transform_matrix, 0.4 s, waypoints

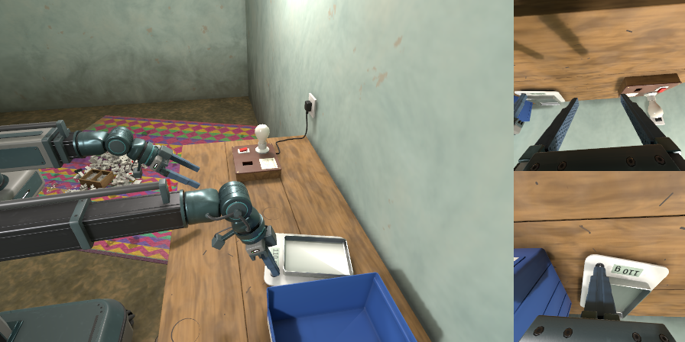R 845 -142 35, 36 -5 -93, 13 99 -1, 0. L 653 183 112, 79 1 -61, -2 100 -1, 80. Camera 744 -591 648, 11 82 -57, 99 -14 -2
right matrix: -0.925 0.132 0.357 0.845 0.121 0.991 -0.053 -0.142 -0.361 -0.006 -0.933 0.035; gripper: 0.000
left matrix: -0.607 -0.024 0.794 0.653 -0.021 1.000 0.014 0.183 -0.794 -0.008 -0.607 0.112; gripper: 0.080

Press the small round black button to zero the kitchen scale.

right matrix: -0.825 0.133 0.549 0.804 0.108 0.991 -0.078 -0.142 -0.554 -0.006 -0.832 0.059; gripper: 0.039
left matrix: -0.607 -0.025 0.794 0.653 -0.021 1.000 0.015 0.183 -0.794 -0.008 -0.607 0.113
